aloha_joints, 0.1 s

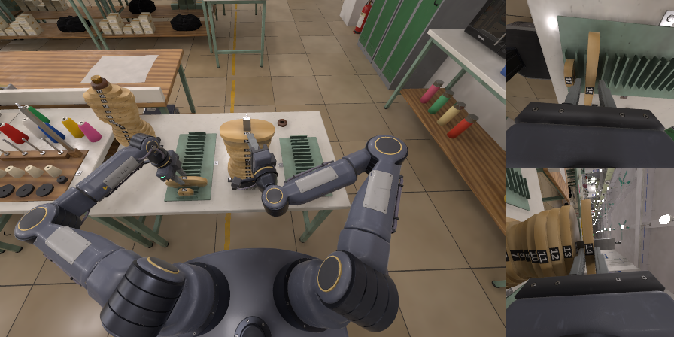R joints 25 76 61 136 -4 -93 11, 480 -11 310, 97 26 1, -1 0 100, 17. L joints 62 79 79 93 96 -81 -61, 489 281 77, 0 -26 -97, 100 -1 0, 31. Torso joints 537. Base. Camera 45 -1 791, 56 -2 -83, -3 -100 0
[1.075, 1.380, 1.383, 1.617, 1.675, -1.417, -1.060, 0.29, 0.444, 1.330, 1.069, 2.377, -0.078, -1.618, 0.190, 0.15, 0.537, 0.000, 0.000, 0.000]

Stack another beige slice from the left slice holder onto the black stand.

[1.075, 1.384, 1.377, 1.619, 1.669, -1.410, -1.057, 0.29, 0.443, 1.342, 1.049, 2.373, -0.098, -1.622, 0.196, 0.00, 0.537, 0.000, 0.000, 0.000]
